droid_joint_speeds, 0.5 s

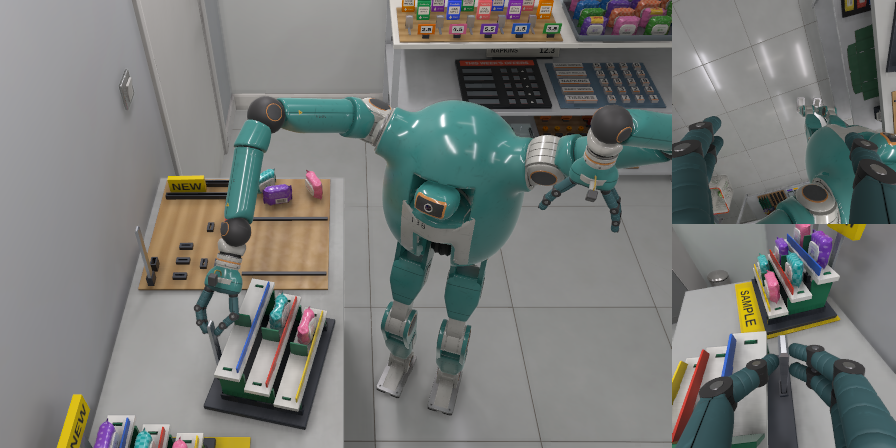R joints -62 147 41 82 79 -8 142, 645 -398 214, 77 6 -63, 10 -99 4, 9, tips 0 -14 146, 12 13 147, -12 13 147. L joints 169 90 -119 101 -45 115 -48, 279 323 522, 0 0 -100, 0 -100 0, 126, tips 0 75 145, 12 -74 147, -12 -74 147. Torso joints 485. Base. Camera 1383 233 1543, -63 -27 -73, -37 93 -1

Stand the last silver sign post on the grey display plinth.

[0.08, -0.01, -0.04, 0.02, 0.26, -0.02, -0.23, 0.90, 0.000, 0.000, 0.000, 0.000, 0.000, 0.000, 0.000, 0.000, 0.000, 0.00, 0.00, 0.00, 0.00, 0.00, 0.00, 0.00, 0.00, 0.000, 0.000, 0.000, 0.000, 0.000, 0.000, 0.000, 0.000, 0.000, 0.000, 0.000, 0.000, 0.000]
